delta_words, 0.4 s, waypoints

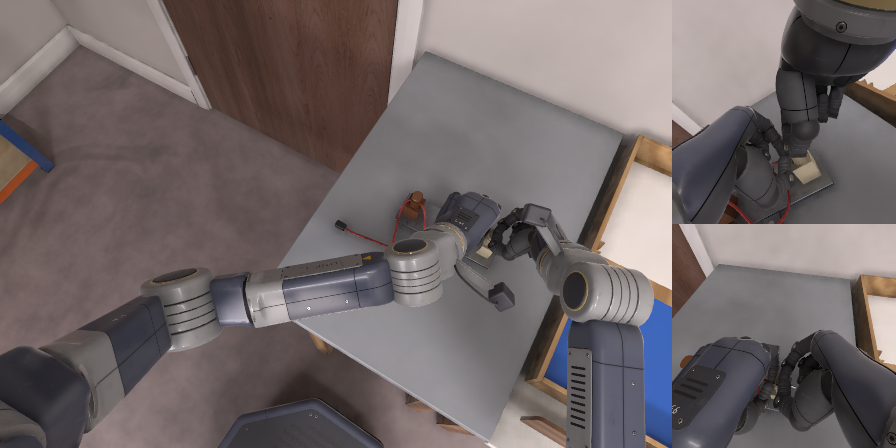R 225 671 263, -51 83 22, 60 17 78, 0, tips 17 40 106, 21 50 107, 7 45 63, -10 43 56, -22 42 51. L 213 690 277, 32 93 15, -52 31 -79, 0, tips 18 -38 106, 19 -51 108, 7 -45 63, -10 -43 56, -22 -42 51. Base. Camera 1493, -4 92 39, 100 4 0

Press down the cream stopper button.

R right 10 up 8 near 5 tipnear 5 ccw 4 tipright 7 open 5t500492502i498513501m500498511r500498508l501498505 L right 0 tipaway 0 open 1t500505501i499491500m500501507r500502506l501503506 B500500500
